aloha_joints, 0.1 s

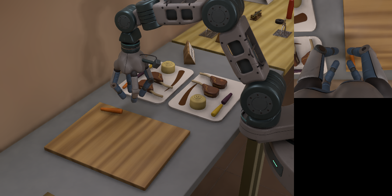R joints -11 37 24 86 0 70 -37, 598 -155 84, -1 0 -100, 98 18 -1, 41, tips 0 -30 158, 30 0 158, 0 30 158, -30 0 157. Torso joints 551. Base. Camera 575 990 772, -2 -85 -53, -100 3 -1
[-0.185, 0.642, 0.413, 1.505, 0.004, 1.230, -0.642, 0.26, 0.000, -0.030, 0.158, 0.030, 0.000, 0.158, 0.000, 0.030, 0.158, -0.030, 0.000, 0.157, 0.551, 0.000, 0.000, 0.000]

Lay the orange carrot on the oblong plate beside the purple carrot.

[-0.149, 0.549, 0.508, 1.384, 0.007, 1.243, -0.752, 0.26, 0.000, -0.031, 0.158, 0.031, 0.000, 0.158, 0.000, 0.030, 0.158, -0.030, 0.000, 0.157, 0.551, 0.000, 0.000, 0.000]
